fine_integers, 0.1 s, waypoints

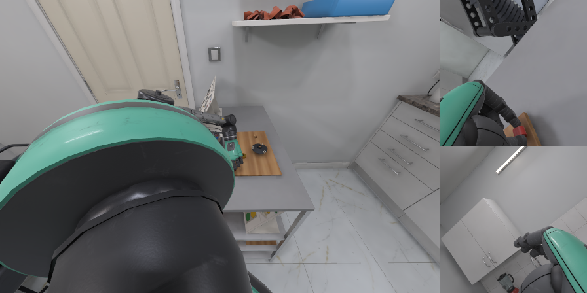R 510 -246 642, 82 57 4, 51 -76 40, 96, tips 15 -12 123, 21 106 124, 4 106 125, -13 107 122, -28 104 102. L 308 478 32, 18 -11 -98, 47 88 -1, 2, tips 15 -34 125, 16 -60 126, 6 -44 74, -10 -40 66, -22 -39 59. Base. Head 63 40. Camera 53 76 569, 33 69 -65, 89 -45 -3
51039,-24596,64214,-18224,-10198,-21568,9600,1495,-1202,12307,2111,10564,12424,395,10633,12532,-1254,10668,12163,-2813,10436,10222,30824,47783,3224,7101,28494,-922,244,1475,-3437,12535,1579,-5999,12629,639,-4362,7392,-1001,-3998,6578,-2170,-3947,5928,0,0,0,11028,6895

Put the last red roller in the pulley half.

51003,-24574,64212,-18250,-10184,-21550,9600,1492,-1200,12307,2112,10562,12425,393,10631,12533,-1256,10666,12164,-2814,10435,10224,30841,47793,3186,7103,28495,-923,0,1572,-4255,12228,1665,-5257,12322,640,-4362,7192,-1001,-4098,6378,-2070,-3947,5728,13,-12,-2,10975,6874
